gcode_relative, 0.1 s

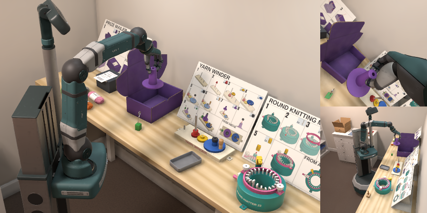R 340 408 321, 0 0 -100, 60 80 0, 26, tips 15 26 124, 21 68 125, 4 66 125. Base. Camera 466 -1539 1313, -4 85 -52, 100 5 0

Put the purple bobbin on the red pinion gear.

G91 G1 X22.2 Y-8.0 Z-4.4 A0.1 B0.0 C-2.5 S10.7
